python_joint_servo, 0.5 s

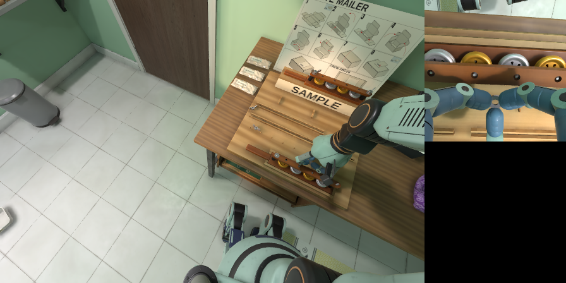R joints 5 -1 136 3 34 -59, 287 -21 82, 0 1 -100, 62 78 1, 10, tips 0 -13 133, 12 6 133, -11 6 133. Torso joints 169. Base. Camera 36 227 615, 39 12 -91, 29 -96 0
arm.servo_j([0.082, -0.026, 2.375, 0.053, 0.602, -1.025])
arm.gripper.move(0.010)
arm.move_thumb(0.000, -0.013, 0.133)
arm.move_index(0.012, 0.006, 0.133)
arm.move_middle(-0.011, 0.006, 0.133)
torso.move(0.169)
base.move(0.000, 0.000, 0.000)

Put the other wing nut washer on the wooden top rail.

arm.servo_j([0.395, -0.057, 2.405, 0.127, 0.627, -1.341])
arm.gripper.move(0.000)
arm.move_thumb(0.000, -0.005, 0.127)
arm.move_index(0.000, -0.001, 0.124)
arm.move_middle(0.001, -0.001, 0.124)
base.move(0.000, 0.000, 0.001)
